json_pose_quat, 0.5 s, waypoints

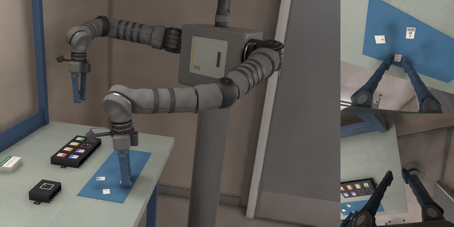R 488 -375 979, 0 0 -100, -87 -49 0, 28. L 669 114 868, -7 8 -99, -74 -67 0, 30. Camera 1306 779 1404, -74 -59 -32, -64 77 6
{"right": {"position": [0.488, -0.375, 0.979], "rotation": [0.000, 0.862, -0.507, 0.001], "gripper": 0.028}, "left": {"position": [0.669, 0.114, 0.868], "rotation": [0.020, -0.914, 0.403, 0.047], "gripper": 0.030}}

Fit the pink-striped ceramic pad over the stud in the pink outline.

{"left": {"position": [0.669, 0.114, 0.864], "gripper": 0.010}}
